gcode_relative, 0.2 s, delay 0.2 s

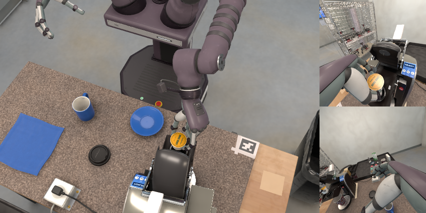R 547 -81 1234, 28 77 -58, 94 -35 -2, 114, tips 15 -24 137, 21 109 141, 4 109 141, -13 110 136, -28 111 118. L 748 413 1095, 37 -23 -90, -54 -84 -1, 23, tips 16 -15 139, 15 -68 140, 7 -38 66, -10 -37 58, -23 -35 52. Camera 1119 560 1993, -44 -24 -86, -40 92 -5

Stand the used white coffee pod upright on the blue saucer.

T2 G91 G1 X-16.1 Y-7.6 Z2.9 A0.0 B0.0 C0.0 S8.0
